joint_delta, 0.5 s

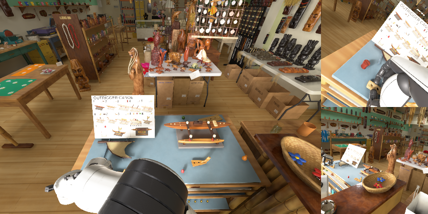R joints -89 34 102 -69 47 96, 183 618 9, 0 0 -100, 91 41 0, 5, tips 25 47 154, 26 85 155, 9 61 100, -14 57 90, -30 56 81. Torso joints 519. Base. Camera 19 192 757, 72 30 -62, 38 -92 0

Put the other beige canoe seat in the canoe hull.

R481523461514524483495t501508497i501493497m500500492r500501492l500502495 B500500500
